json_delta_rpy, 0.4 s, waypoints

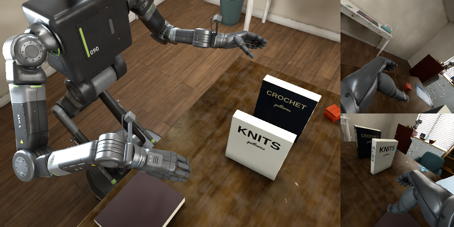R 479 -148 169, 0 36 -93, 89 42 16, 73, tips 15 3 124, 21 91 125, 4 90 125, -13 91 121, -27 93 108. L 461 431 242, 97 0 -24, 0 -100 0, 91, tips 15 7 125, 21 -100 126, 4 -100 126, -13 -100 121, -28 -100 105. Camera 758 -452 887, -43 49 -76, 79 62 -5

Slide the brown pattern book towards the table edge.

{"right": {"position": {"x": 26.2, "y": -87.0, "z": -43.9}, "rotation": {"roll": 13.3, "pitch": 20.8, "yaw": -11.7}, "thumb": {"thumb_x": -0.2, "thumb_y": -0.6, "thumb_z": 0.1}, "index": {"index_x": 0.3, "index_y": -0.2, "index_z": 0.0}, "middle": {"middle_x": 0.0, "middle_y": -0.1, "middle_z": 0.1}, "ring": {"ring_x": -0.1, "ring_y": 0.2, "ring_z": -0.1}, "little": {"little_x": -0.7, "little_y": -0.3, "little_z": -0.1}}, "left": {"position": {"x": 0.2, "y": -0.2, "z": 0.0}, "rotation": {"roll": 0.0, "pitch": -0.1, "yaw": 0.0}, "thumb": {"thumb_x": 0.1, "thumb_y": -0.1, "thumb_z": 0.0}, "middle": {"middle_x": 0.0, "middle_y": 0.2, "middle_z": 0.0}, "little": {"little_x": 0.0, "little_y": -0.1, "little_z": 0.2}}}
